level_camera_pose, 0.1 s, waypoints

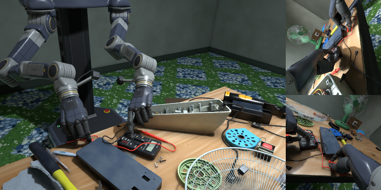R -154 449 554, 29 95 -13, 27 -21 -94, 0, tips 14 39 125, 16 57 125, 7 45 66, -10 42 58, -22 41 53. L 16 444 607, 26 91 -31, 38 20 90, 0, tips 32 -78 94, 28 -110 121, 5 -40 64, -10 -38 59, -22 -38 55. Camera 468, 2 46 89, 100 -4 0
R461612389529595487527479406000t500500500i500500500m500500500r500500500l500500500 L504611402526591469538520590000t500500500i500500500m500500500r500500500l500500500

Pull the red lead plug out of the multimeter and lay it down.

R462613388529595487527479406001t500497500i500503500r500501499 L504616403529592475540513591000t501500501i503524505m500500501l500501500
